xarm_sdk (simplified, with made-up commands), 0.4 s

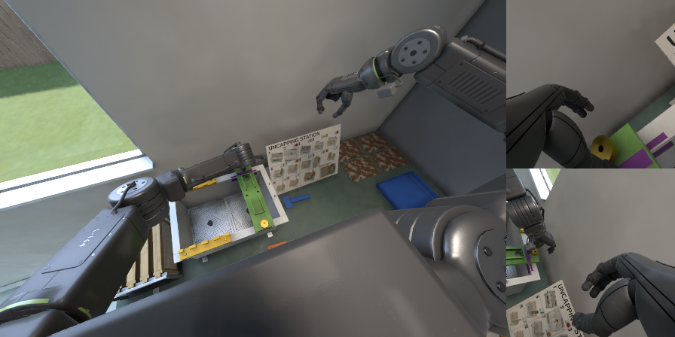R 422 -361 547, 0 0 -100, 82 58 0, 27, tips 12 19 104, 20 59 105, 5 59 105, -8 34 56, -18 33 50. L 532 -114 260, 0 0 -100, -100 0 0, 70, tips 13 2 104, 20 -80 105, 5 -80 105, -9 -34 56, -18 -33 50. Base. Head -19 57. Camera 119 -26 865, 51 -18 -84, -33 -94 0
right.set_servo_cartesian([422.3, -360.7, 546.7, 179.9, -0.2, 125.2])
right.set_gripper_position(289)
right.move_thumb(12.4, 19.1, 104.1)
right.move_index(20.3, 58.9, 104.9)
right.move_middle(5.2, 59.3, 105.3)
right.move_ring(-8.4, 33.8, 55.5)
right.move_little(-18.3, 32.9, 49.6)
left.set_servo_cartesian([531.7, -113.8, 260.2, -179.9, 0.2, -89.8])
left.set_gripper_position(736)
left.move_thumb(12.7, 2.1, 104.1)
left.move_index(19.9, -80.3, 105.2)
left.move_middle(5.0, -80.3, 105.2)
left.move_ring(-8.6, -34.1, 55.8)
left.move_little(-17.7, -33.0, 50.0)
base.move(0.0, 0.0, 0.0)
head.move(-19.3, 57.2)

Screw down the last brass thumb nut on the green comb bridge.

right.set_servo_cartesian([421.8, -360.0, 547.0, 180.0, -0.3, 125.1])
right.move_thumb(12.5, 18.8, 104.1)
right.move_index(20.3, 58.3, 105.0)
right.move_middle(5.1, 59.0, 105.3)
right.move_ring(-8.4, 33.8, 55.6)
right.move_little(-18.2, 32.9, 49.4)
left.set_servo_cartesian([555.9, -105.7, 260.2, -179.9, 0.2, -89.8])
left.set_gripper_position(642)
left.move_thumb(12.2, 1.0, 104.5)
left.move_index(19.9, -80.7, 105.1)
left.move_middle(5.0, -80.8, 105.2)
left.move_little(-18.2, -33.0, 49.4)
base.move(-0.1, 0.0, 0.0)
